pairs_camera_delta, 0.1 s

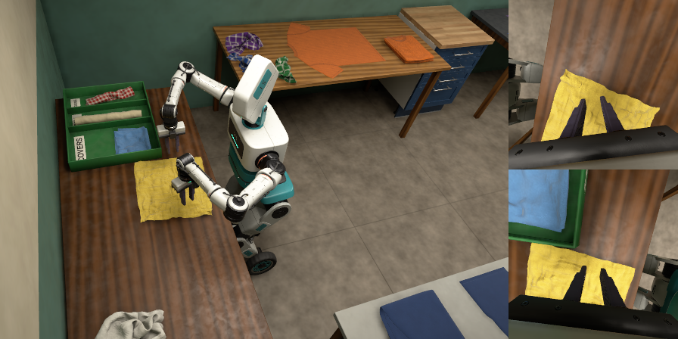R -414 -100 2045, -9 65 75, 94 -20 28, 33. L -308 140 1852, -9 66 74, -73 46 -50, 34. Base. Camera 1606, 12 -66 -74

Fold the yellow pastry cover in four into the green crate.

R: position x=-15 y=+0 z=-9 rotation rx=-0.1 ry=-0.8 rz=+0.6 grip=+3 | L: position x=-16 y=+0 z=-8 rotation rx=-1.1 ry=+5.0 rz=+7.2 | base forward=+0 left=+0 turn_left=+0.0
